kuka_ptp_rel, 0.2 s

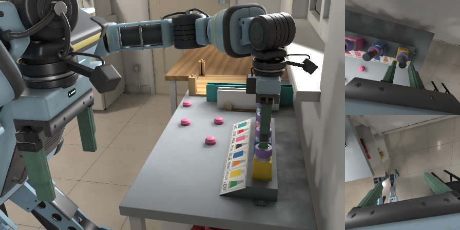R joints 134 72 -72 131 115 -110 65, 340 -314 271, 0 0 -100, 0 -100 0, 110. L joints 123 9 -84 62 90 -97 51, 612 51 172, 0 -1 -100, -2 -100 1, 32. Torso joints 370. Base. Camera 581 -666 515, -23 88 -41, 97 23 -5

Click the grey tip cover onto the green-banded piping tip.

L: PTP_REL {A1 0.12, A2 0.01, A3 0.12, A4 0.15, A5 0.06, A6 -0.18, A7 0.15}
